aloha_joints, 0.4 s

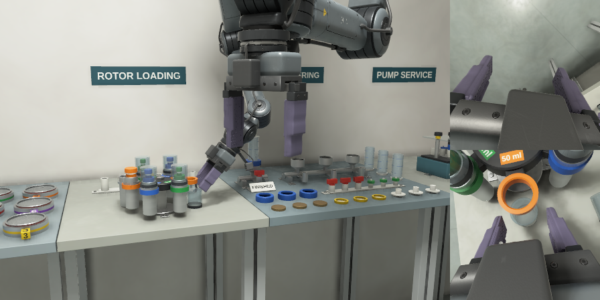R joints -32 16 -48 74 56 -17 48, 126 -242 72, 56 -31 -77, -48 -88 0, 63. L joints 13 2 4 87 6 -100 -10, 504 294 300, 0 0 -100, 0 -100 0, 94. Torso joints 757. Base. Camera 957 655 394, -71 -68 -18, -69 72 0
[0.224, 0.035, 0.066, 1.522, 0.110, -1.749, -0.181, 1.00, -0.554, 0.287, -0.842, 1.291, 0.972, -0.297, 0.829, 0.67, 0.757, 0.000, 0.000, 0.000]

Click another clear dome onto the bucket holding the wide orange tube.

[0.224, 0.035, 0.066, 1.525, 0.110, -1.751, -0.180, 1.00, -0.475, 0.267, -0.839, 1.161, 0.914, -0.285, 0.902, 0.36, 0.756, 0.000, 0.000, 0.000]
